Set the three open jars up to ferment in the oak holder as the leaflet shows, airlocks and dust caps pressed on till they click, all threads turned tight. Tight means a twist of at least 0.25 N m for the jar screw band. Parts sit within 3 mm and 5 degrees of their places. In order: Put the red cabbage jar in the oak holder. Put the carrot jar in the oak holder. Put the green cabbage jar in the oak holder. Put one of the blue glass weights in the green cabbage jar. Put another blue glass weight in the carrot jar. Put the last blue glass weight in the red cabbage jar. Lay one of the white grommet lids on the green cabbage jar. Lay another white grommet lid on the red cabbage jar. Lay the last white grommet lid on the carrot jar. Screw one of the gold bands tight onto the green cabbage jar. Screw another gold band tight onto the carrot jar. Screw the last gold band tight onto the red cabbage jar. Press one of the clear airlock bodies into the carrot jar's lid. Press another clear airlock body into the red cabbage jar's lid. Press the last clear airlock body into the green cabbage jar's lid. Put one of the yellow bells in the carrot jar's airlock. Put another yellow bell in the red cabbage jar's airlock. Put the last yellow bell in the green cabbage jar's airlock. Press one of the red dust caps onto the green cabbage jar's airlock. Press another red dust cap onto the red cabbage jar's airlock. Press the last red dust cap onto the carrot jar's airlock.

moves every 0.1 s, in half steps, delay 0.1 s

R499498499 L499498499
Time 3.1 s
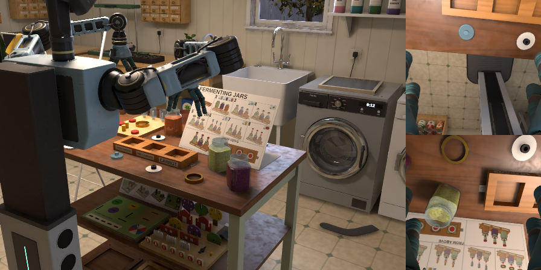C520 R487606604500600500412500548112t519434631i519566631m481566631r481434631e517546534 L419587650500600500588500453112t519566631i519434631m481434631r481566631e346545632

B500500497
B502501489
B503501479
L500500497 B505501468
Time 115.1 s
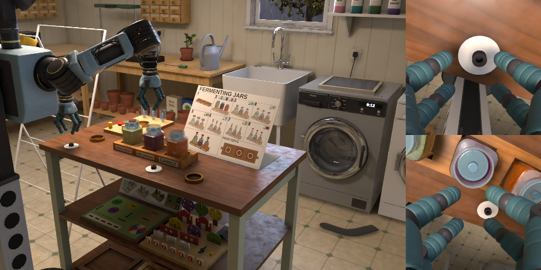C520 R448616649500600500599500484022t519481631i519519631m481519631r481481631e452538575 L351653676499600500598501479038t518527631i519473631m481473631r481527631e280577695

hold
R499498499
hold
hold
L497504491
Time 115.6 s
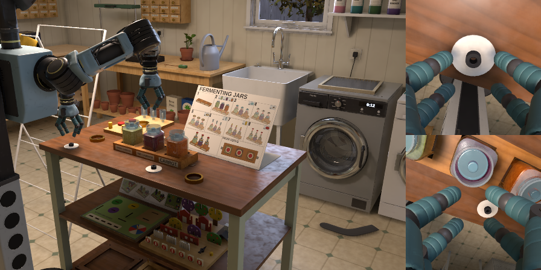C520 R448615649500600500599500484022t519481631i519519631m481519631r481481631e452538575 L352655675500600500598500479038t518527631i519473631m481473631r481527631e281578695

L494512483
L493528470
L492540463
L492548469
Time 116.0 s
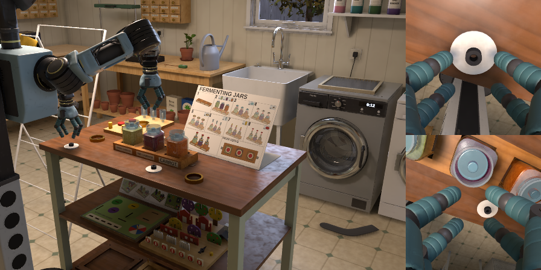C520 R448615649500600500599500484022t519481631i519519631m481519631r481481631e452538575 L352657673500600500598500479038t518527631i519473631m481473631r481527631e282579695

L494546480t500494500i500506500m500505500r500494500
L496538493t500488500i500512500m500511500r500488500
L497528497t500489500i500512500m500511500r500488500
L499516499t500498499i500503499m500503499r500497499
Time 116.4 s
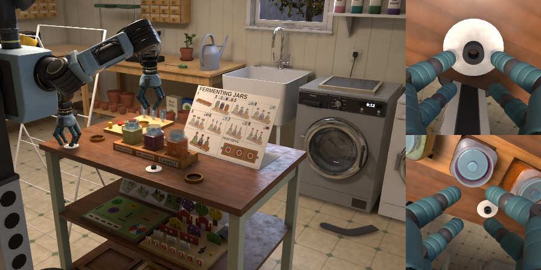C520 R448615649500600500599500484022t519481631i519519631m481519631r481481631e452538575 L351665669500600500598500479028t518521631i519478631m481477631r481522631e284584694

Lt500494498i500509497m500509497r500491497
L499502499t500490496i500516494m500515495r500485494
Lt500487495i500519492m500518493r500482492
Lr500488495
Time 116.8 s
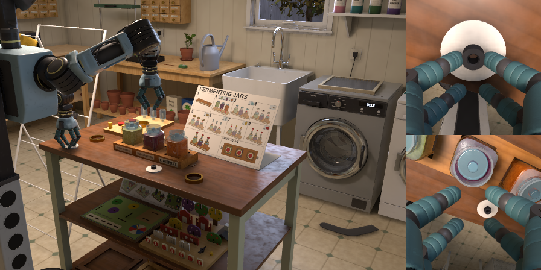C520 R448615649500600500599500484022t519481631i519519631m481519631r481481631e452538575 L351667669500600500598500479016t518516630i519484630m481488629r481511629e284585694

L499498499t500488496i500519493m500508497r500493497
L497486500
L494468503
L484440510500494500500e473466504
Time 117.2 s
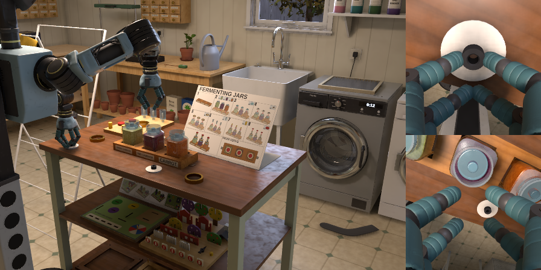C520 R448615649500600500599500484022t519481631i519519631m481519631r481481631e452538575 L351667669500600500598500479015t518515630i519484631m481494627r481506627e284585694

L472414520500486500500e456452501
L462398529500478500500e438444497
L454390536500472500500
L450388538500468500500t500489496i500517492m500505497r500494497
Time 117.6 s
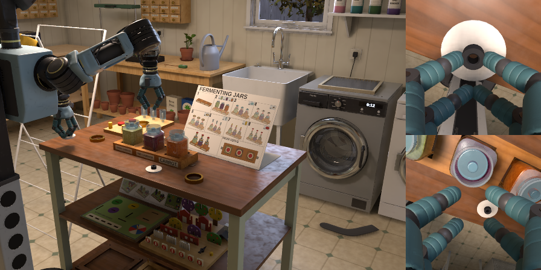C520 R448615649500600500599500484022t519481631i519519631m481519631r481481631e452538575 L347654672501600500599499486015t518515630i519484631m481494627r481506627e276577694

L449388539501466501500
L447388541500468503500i500517493r500495498
L447390541500470503500r500494498
L450400538500474503500i500518492m500507497r500493497
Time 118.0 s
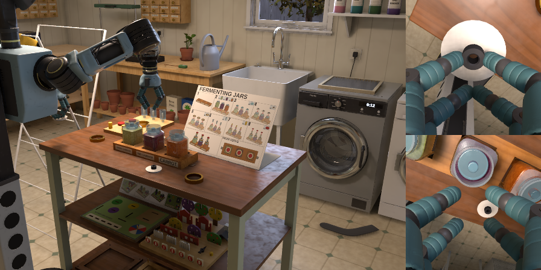C520 R448615649500600500599500484022t519481631i519519631m481519631r481481631e452538575 L338634679501600501600499506015t518515630i519484631m481493627r481506627e262569690

L457414534500482503500
L467436524499490501500
L479456515
L487476507
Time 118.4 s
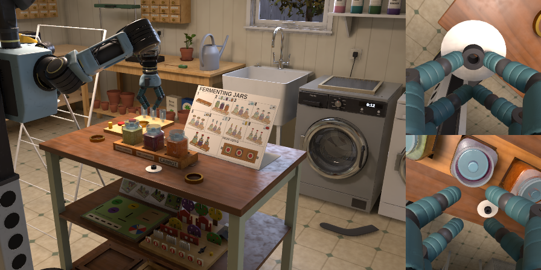C520 R448615649500600500599500484022t519481631i519519631m481519631r481481631e452538575 L330618686501600501598499518015t518515630i519484631m481493627r481505627e253565685

hold
hold
hold
hold
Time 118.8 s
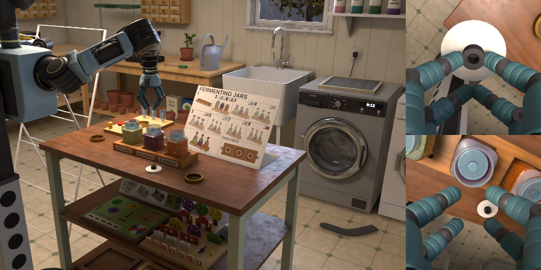C520 R448615649500600500599500484022t519481631i519519631m481519631r481481631e452538575 L329615687500600501598499518015t518515630i519484631m481493627r481505627e252564684

B502495493
B504486480
B506475465
B508466452
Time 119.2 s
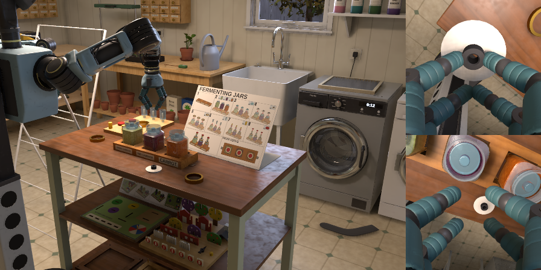C520 R453615644500600500598499480022t519481631i519519631m481519631r481481631e455538572 L335615687501600500599499515015t518515630i519484631m481493627r481505627e257564686

B510458441
L506498494 B512453433
B512449427
B512447425
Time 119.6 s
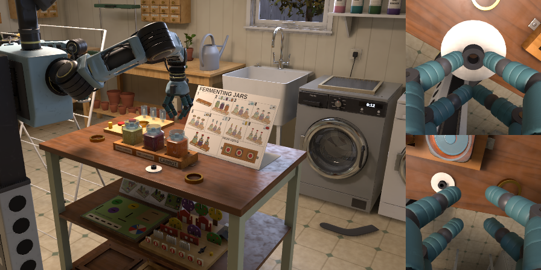C520 R481616614500600500593500463022t519481631i519519631m481519631r481481631e468538545 L373615677500600500600500497015t518515630i519484631m481493627r481505627e292564691

B511448426
B511451431
Lm500506497r500494497 B510456438
B509463447
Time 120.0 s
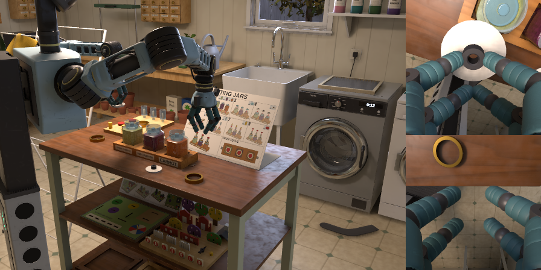C520 R505616573500600500583500444022t519481631i519519631m481519631r481481631e477538509 L413615657500600500597500476015t518515630i519484631m481493627r481505627e337564688

B507472459
B505482474
B503492488
hold
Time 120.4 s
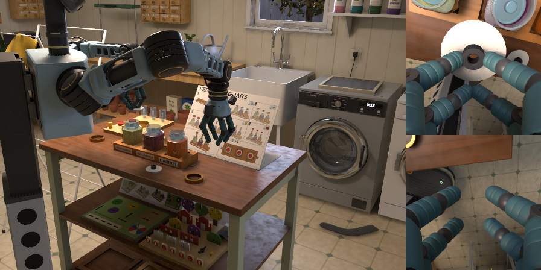C520 R514616551499600500577501436022t519481631i519519631m481519631r481481631e479538487 L431615644500600501594500465015t518515630i519484631m481493627r481505627e362564683

hold
hold
hold
hold
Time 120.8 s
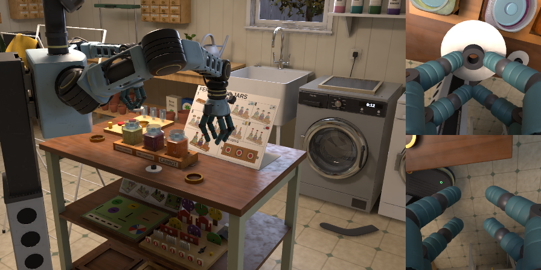C520 R513615552500600500576500436022t519481631i519519631m481519631r481481631e479538486 L430615646501600500594499465015t518515630i519484631m481493627r481505627e364564683

L501506501500504500500
L501518513500510500500
L504534527500524500500
L507546535501540499500
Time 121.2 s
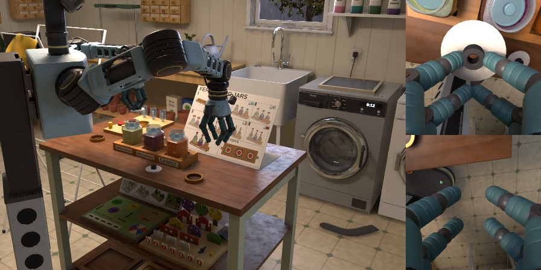C520 R514615551500600500576500436022t519481631i519519631m481519631r481481631e479538486 L431617647500600500592500462015t518515630i519484631m481493627r481505627e364565683

L507552538501546499500
L508550537501544499500
L505538528501530499500
L503526520503518500500
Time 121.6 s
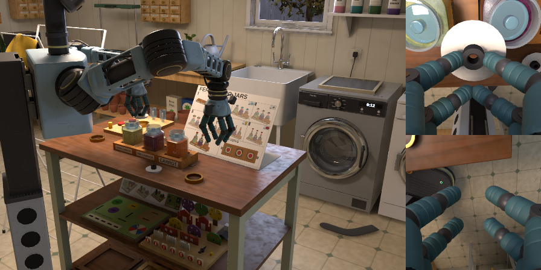C520 R514615551500600500576500436022t519481631i519519631m481519631r481481631e479538486 L433626653500600500579500439015t518515630i519484631m481493627r481505627e362567682

hold
L500504503500502500500
hold
hold
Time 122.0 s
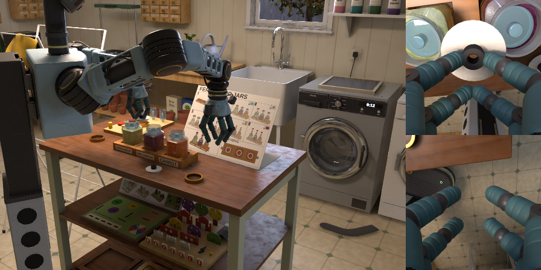C520 R514615551500600500576500436022t519481631i519519631m481519631r481481631e479538486 L433629655500600501576500435015t518515630i519484631m481493627r481505627e362568682

hold
L490492504
L482486513
L459490532503500500500
L439500549
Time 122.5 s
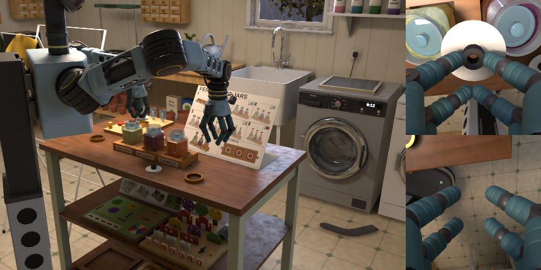C520 R514615551500600500576500436022t519481631i519519631m481519631r481481631e479538486 L432628656500600500576500435015t518515630i519484631m481493627r481505627e360568682

L435516553
L442526546
L463528528501500501500
L483524514
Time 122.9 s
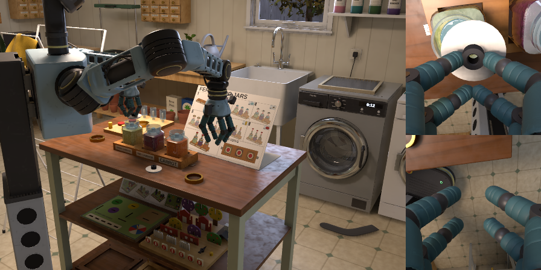C520 R513615551500600500576500436022t519481631i519519631m481519631r481481631e479538486 L422630665501600501576500435015t518515630i519484631m481493627r481505627e347569680

L496518501
L499514499
L499512499
L499512499
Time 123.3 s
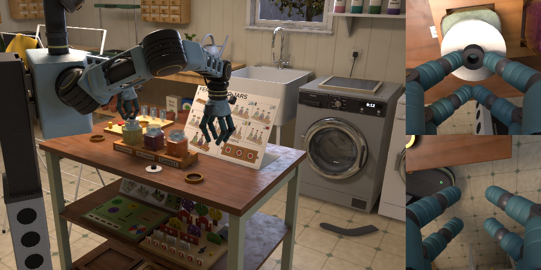C520 R514615551500600500576500436022t519481631i519519631m481519631r481481631e479538486 L420634667500600502576501435015t518515630i519484631m481493627r481505627e345569679

L499510499
L497512497
Li500520491m500507497r500493497
hold
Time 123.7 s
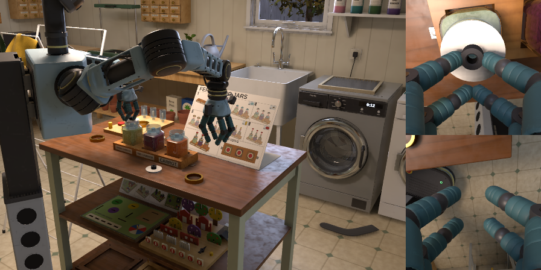C520 R513615551500600500576500436022t519481631i519519631m481519631r481481631e479538486 L420635667501600502576501435015t518514630i519483631m481493627r481505627e345569679

Lt500491498
hold
hold
L496504501
L496502501
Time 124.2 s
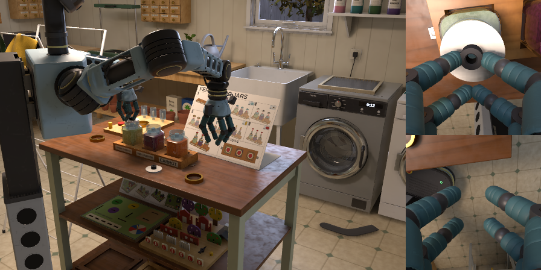C520 R513615551500600500576500436022t519481631i519519631m481519631r481481631e479538486 L420635667501600502576500435015t518514629i519483631m481493627r481505627e345569679

L496502501
L496502501
L496506501
L497510500t500492497i500519492m500506497r500495497
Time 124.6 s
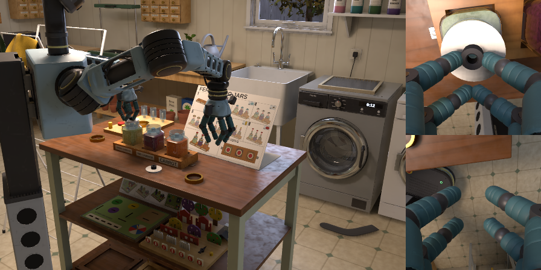C520 R514615551500600500576500436022t519481631i519519631m481519631r481481631e479538486 L420634667501600502576501435015t518514630i519483631m481493627r481505627e345569679

L499508499i500517493m500505498r500496498
Li500516493m500504498r500497498
L499502496
Li500518493m500505498r500495498
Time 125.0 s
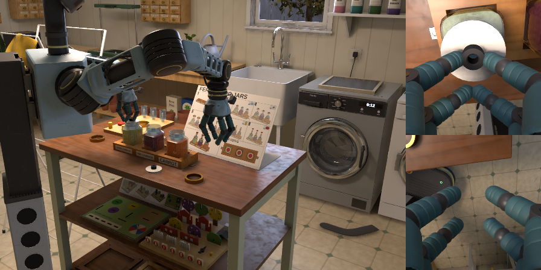C520 R513615551500600500576500436022t519481631i519519631m481519631r481481631e479538486 L420636667500600502576501435015t518515630i519484631m481493627r481506627e345569679

L500502497t500490497i500519492m500506497r500494497
Lm500507497r500493497
hold
Lt500492497i500515494m500505497r500495497
Lt500497499i500505498m500502499r500498499
Lt500501500i500499500m500499500r500501500
Lt500504500i500497500m500497500r500503500
Lt500506500i500495500m500495500r500505500
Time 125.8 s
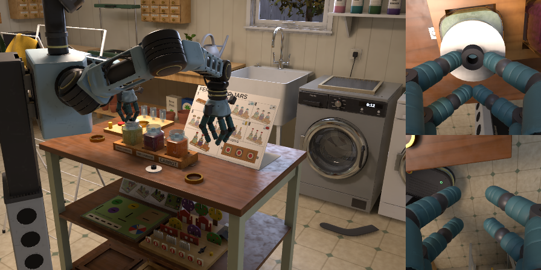C520 R513615551500600500576500436022t519481631i519519631m481519631r481481631e479538486 L420636667500600502576501435017t518516630i519482631m481492628r481507627e345569679

Lt500509500i500492500m500489502r500512502
Lt500510501i500491501m500488503r500513503
Lt500509501i500491501m500489503r500511503
L499498499t501507501r500507502
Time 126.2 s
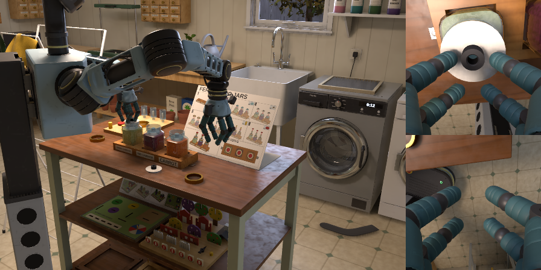C520 R513615551500600500576500436022t519481631i519519631m481519631r481481631e479538486 L420636667500600502576501435031t518524630i519476631m481482630r481518629e345569679

L499486499t501505501m500496501r500505501
L499470499t500502502i500498501r500503501
L503450503t500499500i500501500m500498500r500503500
L510440513m500497500r500503500
